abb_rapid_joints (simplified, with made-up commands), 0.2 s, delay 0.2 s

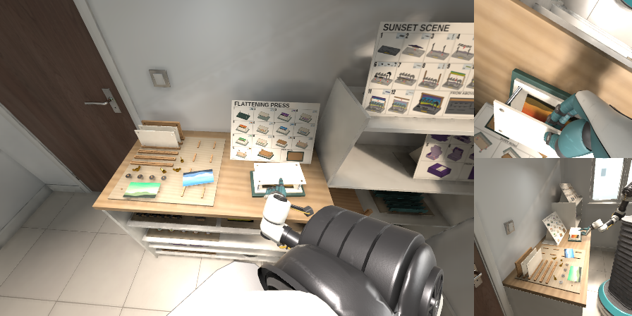R joints -32 27 114 -28 -64 -98, 284 -491 81, 58 -81 -4, -2 4 -100, 0, tips 15 40 123, 23 53 125, 6 53 125, -10 43 56, -22 42 51. Torso joints 424. Base. Head -40 46. Camera 52 -57 708, 53 -44 -72, -64 -77 0
MoveAbsJ [-31.8,26.9,113.7,-28.2,-64.0,-97.6], v10, fine, tool0;
g_MoveTo 0.0;
Set_thumb [14.9,40.1,123.4];
Set_index [23.2,53.2,125.1];
Set_middle [6.2,53.3,124.6];
Set_ring [-9.8,43.2,55.8];
Set_little [-22.0,41.5,50.6];
Set_torso [423.8];
Set_base [0.0,0.0,0.0];
Set_head [-40.0,46.1];

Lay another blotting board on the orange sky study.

MoveAbsJ [-31.2,25.3,110.9,-29.8,-61.6,-97.2], v60, fine, tool0;
g_MoveTo 0.1;
Set_thumb [18.0,66.1,111.4];
Set_index [20.3,39.5,119.1];
Set_middle [5.4,40.8,117.9];
Set_ring [-9.9,43.4,55.7];
Set_little [-21.7,41.5,50.6];
Set_base [0.1,0.0,0.0];
